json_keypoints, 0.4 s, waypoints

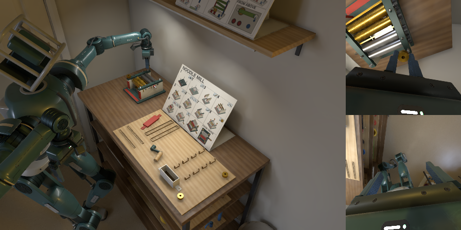R 281 -266 1114, -1 0 -100, -26 -97 0, 110. L 319 702 946, 0 0 -100, -14 99 0, 26. Base. Camera 712 -801 1854, -11 75 -65, 99 15 0
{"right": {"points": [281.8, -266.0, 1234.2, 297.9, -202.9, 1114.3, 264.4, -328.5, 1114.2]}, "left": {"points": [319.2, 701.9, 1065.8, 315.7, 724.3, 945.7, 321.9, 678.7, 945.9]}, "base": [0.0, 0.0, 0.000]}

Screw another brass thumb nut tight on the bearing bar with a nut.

{"right": {"points": [281.9, -266.0, 1234.2, 297.9, -203.0, 1114.2, 264.5, -328.6, 1114.2]}, "left": {"points": [314.7, 714.2, 1054.7, 312.1, 724.5, 934.8, 316.3, 705.0, 934.7]}}
